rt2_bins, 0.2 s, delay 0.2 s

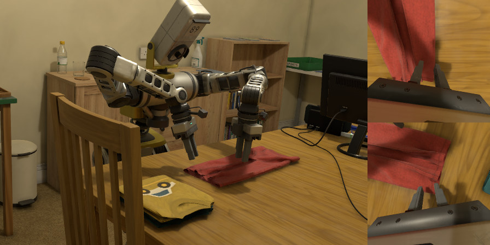R 360 -116 814, 33 17 -93, 46 -89 0, 28. L 498 -25 834, -2 -3 -100, 96 -28 -1, 28. Base. Camera 1355 -1162 1302, -69 68 -25, 69 72 8

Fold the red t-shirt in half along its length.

0 128 128 123 129 124 108 190 129 112 121 126 129 110 191 128 128 128
